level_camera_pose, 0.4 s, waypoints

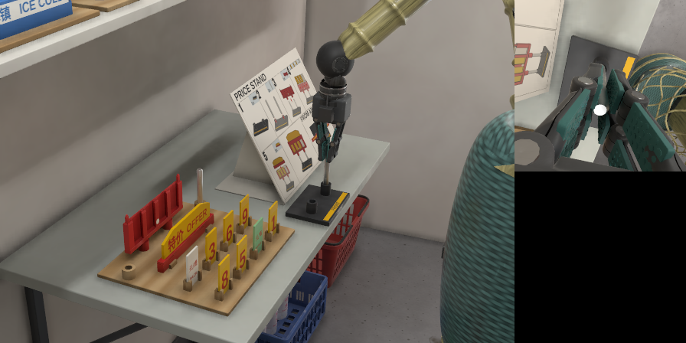R 186 738 1589, -1 100 -1, 91 0 -41, 8. Base. Camera 866, 1 45 89, 100 -2 0
R546684647499600499591500459008 B500500500

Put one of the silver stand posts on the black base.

R546687647499600500591500459000
